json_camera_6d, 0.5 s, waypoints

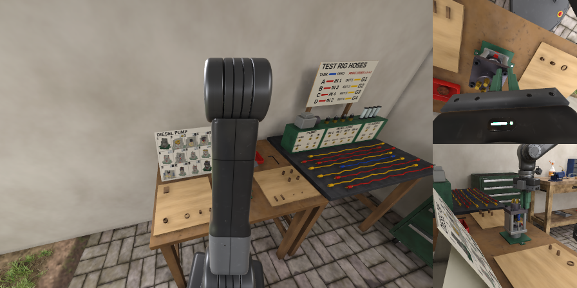R 99 164 730, 0 84 55, -76 36 -54, 12. Base. Camera 700, 0 -84 -55
{"arm": {"position": [0.099, 0.164, 0.730], "rotation": [0.648, 0.416, -0.638, -0.762, 0.356, -0.542], "gripper": 0.012}, "base": [0.000, 0.000, 0.000]}

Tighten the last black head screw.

{"arm": {"position": [0.098, 0.164, 0.729], "rotation": [0.421, 0.496, -0.760, -0.907, 0.231, -0.352], "gripper": 0.027}, "base": [0.000, 0.000, 0.000]}
